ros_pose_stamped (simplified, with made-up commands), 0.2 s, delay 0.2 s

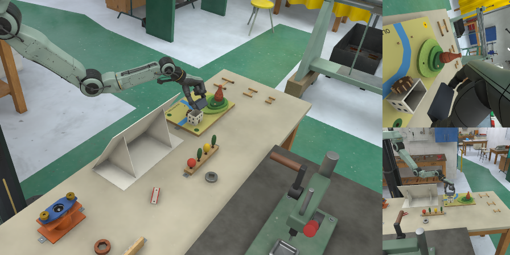R 763 -392 147, 8 -58 -81, 98 18 -3, 47, tips 20 11 149, 20 100 150, 8 54 76, -14 52 68. Base. Camera -324 -1347 1121, 58 53 -62, 71 -69 8
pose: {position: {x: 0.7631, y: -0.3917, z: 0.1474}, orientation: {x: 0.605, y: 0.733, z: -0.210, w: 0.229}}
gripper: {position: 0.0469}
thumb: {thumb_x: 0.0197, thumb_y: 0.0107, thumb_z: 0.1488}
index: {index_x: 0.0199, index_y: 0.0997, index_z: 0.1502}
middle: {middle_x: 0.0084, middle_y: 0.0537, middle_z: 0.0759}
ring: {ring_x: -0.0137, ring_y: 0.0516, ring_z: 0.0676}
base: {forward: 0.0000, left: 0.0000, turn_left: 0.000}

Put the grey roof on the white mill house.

pose: {position: {x: 0.7604, y: -0.3700, z: 0.1081}, orientation: {x: 0.602, y: 0.722, z: -0.217, w: 0.263}}
gripper: {position: 0.0316}
thumb: {thumb_x: 0.0207, thumb_y: 0.0320, thumb_z: 0.1469}
index: {index_x: 0.0218, index_y: 0.0779, index_z: 0.1482}
middle: {middle_x: 0.0084, middle_y: 0.0537, middle_z: 0.0758}
ring: {ring_x: -0.0136, ring_y: 0.0507, ring_z: 0.0683}
base: {forward: -0.0002, left: 0.0000, turn_left: 0.000}
